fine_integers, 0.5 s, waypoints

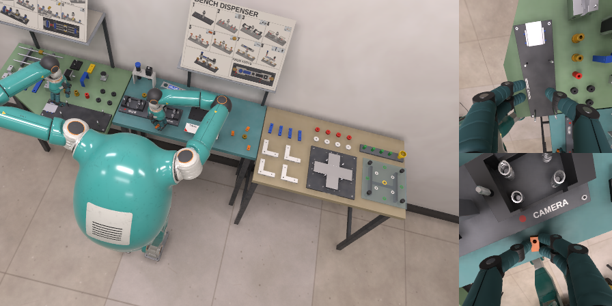R 380 -10 818, -1 -2 -100, -34 -94 2, 10, tips 0 -15 146, 12 12 147, -12 13 147. L 314 406 948, 1 0 -100, 98 -18 1, 30, tips 0 24 146, 12 -23 146, -12 -23 146. Base. Camera -600 -367 2462, 49 -1 -87, 21 -97 13
38018,-954,81763,30698,-5454,-70,1006,0,-1462,14578,1152,1226,14682,-1151,1281,14664,31417,40625,94821,24124,20053,51,3023,0,2407,14582,1152,-2326,14647,-1151,-2326,14646,0,0,0

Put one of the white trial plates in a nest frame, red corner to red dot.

38024,-956,81749,30693,-5474,-71,2205,0,-2129,14589,1151,1975,14690,-1152,1933,14671,31409,40602,94833,24125,20053,50,2984,0,2396,14584,1151,-2327,14600,-1151,-2328,14600,-17,-24,1
